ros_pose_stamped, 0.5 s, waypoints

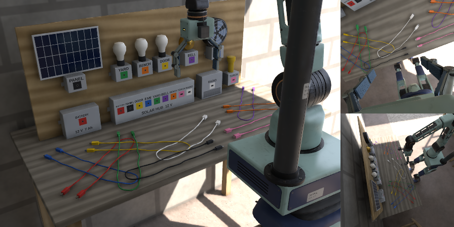R 427 65 297, 0 0 -100, 0 -100 0, 138. Base. Camera -561 645 684, 82 -39 -43, -44 -90 -3
pose: {position: {x: 0.4271, y: 0.0655, z: 0.2966}, orientation: {x: 1.000, y: 0.000, z: 0.000, w: 0.001}}
gripper: {position: 0.1380}
base: {forward: 0.0000, left: 0.0000, turn_left: 0.000}

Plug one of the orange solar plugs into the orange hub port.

pose: {position: {x: 0.4275, y: 0.0653, z: 0.2965}, orientation: {x: 1.000, y: 0.000, z: 0.000, w: 0.000}}
base: {forward: 0.0879, left: -0.0607, turn_left: 0.111}
